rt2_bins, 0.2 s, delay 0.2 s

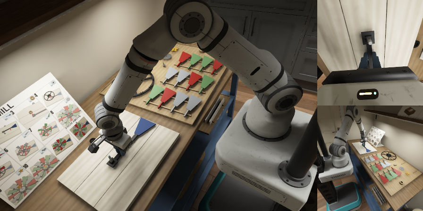R 460 379 39, 11 -3 -99, 99 8 10, 13. Base. Camera -30 615 744, 51 -50 -70, -78 -61 -13

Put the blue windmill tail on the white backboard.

0 128 128 126 128 128 128 254 128 128 128
